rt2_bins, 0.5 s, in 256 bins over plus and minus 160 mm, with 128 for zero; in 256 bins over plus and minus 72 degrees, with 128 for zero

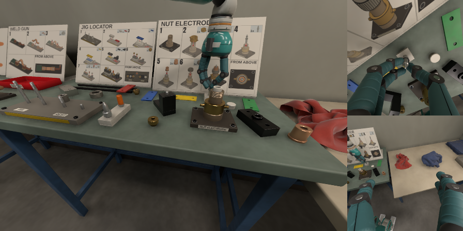R 289 -308 374, 79 18 -59, 23 -97 2, 126, tips 0 -75 146, 12 74 147, -12 74 147. L 577 199 61, 0 0 -100, -20 -98 0, 1, tips 0 11 145, 12 -11 147, -12 -5 146. Base. Head 37 31. Camera 180 54 181, 68 52 -52, 61 -80 0

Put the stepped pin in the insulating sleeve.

0 128 128 128 128 128 128 0 128 128 128 128 128 128 128 128 128 128 128 138 128 128 128 255 128 127 128 128 129 129 128 128 128 128 128 128 128 128
